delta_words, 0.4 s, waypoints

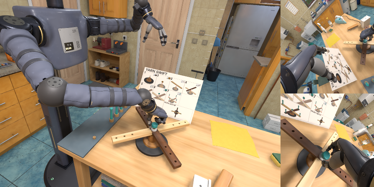R 116 511 590, 0 100 -1, 85 1 53, 22, tips 15 21 124, 15 73 126, 6 43 74, -10 40 65, -21 39 59. L 92 169 906, 0 100 0, -92 0 40, 96, tips 15 12 123, 21 -106 124, 4 -106 125, -13 -107 122, -28 -104 102. Base. Camera 648, 4 50 87, 100 -8 0

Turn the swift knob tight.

R right 2 ccw 35 close 7t501504500i500494500m500500501r500500501l500500500 L right 1 away 1 B500500500
